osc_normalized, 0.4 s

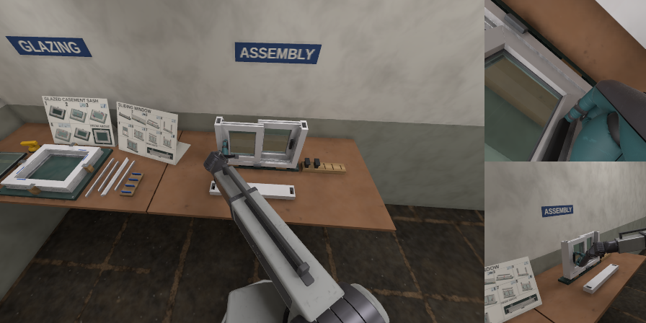R 741 323 187, 100 0 2, 2 1 -100, 33, tips 15 8 123, 15 81 123, 7 32 69, -8 29 64, -17 31 56. Base. Head 5 48. Camera 32 179 873, 67 6 -74, 9 -100 0

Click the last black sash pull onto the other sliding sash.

[0.006, 0.002, 0.006, 0.002, 0.019, 0.001, 0.58, -0.006, -0.139, 0.029, -0.014, 0.140, 0.013, 0.000, 0.000, 0.000, 0.000, 0.000, 0.000, 0.000, 0.000, 0.000, 0.000, 0.000, 0.000, 0.000, 0.000]
